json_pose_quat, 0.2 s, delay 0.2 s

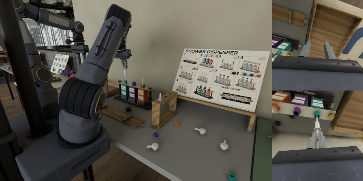R 577 99 248, 33 8 -94, -26 97 0, 6. L 372 299 280, 0 0 -100, -19 98 0, 38. Base. Camera -163 -608 444, 72 60 -35, 63 -77 -2
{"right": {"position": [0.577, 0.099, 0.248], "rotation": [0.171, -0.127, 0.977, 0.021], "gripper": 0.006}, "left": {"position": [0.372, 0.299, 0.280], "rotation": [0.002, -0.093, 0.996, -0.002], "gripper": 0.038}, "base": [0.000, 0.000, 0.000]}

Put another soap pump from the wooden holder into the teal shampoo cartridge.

{"right": {"position": [0.576, 0.099, 0.182], "rotation": [0.172, -0.127, 0.977, 0.022], "gripper": 0.000}, "left": {"position": [0.373, 0.299, 0.280]}}
